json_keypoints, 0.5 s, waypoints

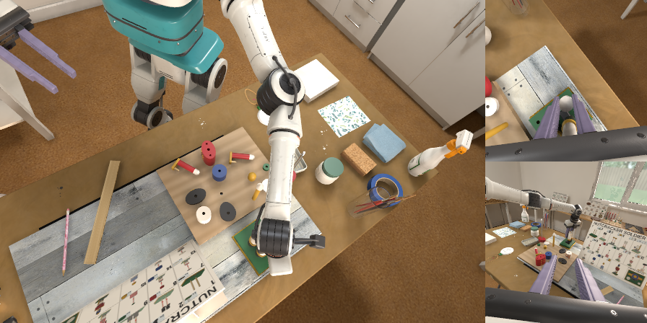R 427 44 337, 6 91 -40, 100 -6 0, 40. L 481 644 67, -13 22 -97, 85 53 1, 26. Base. Camera 635 518 801, -43 -9 -90, -43 90 11
{"right": {"points": [420.3, -65.6, 384.8, 396.9, 46.0, 336.7, 457.0, 42.2, 336.4]}, "left": {"points": [496.6, 617.9, 183.1, 500.5, 656.6, 67.3, 461.2, 632.2, 67.0]}, "base": [0.0, 0.0, 0.000]}

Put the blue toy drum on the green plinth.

{"right": {"points": [420.1, -65.8, 384.7, 396.7, 45.8, 336.6, 456.8, 42.0, 336.3]}, "left": {"points": [496.7, 618.5, 177.3, 489.5, 650.4, 61.4, 472.5, 639.9, 61.3]}, "base": [-0.1, 0.0, 0.000]}
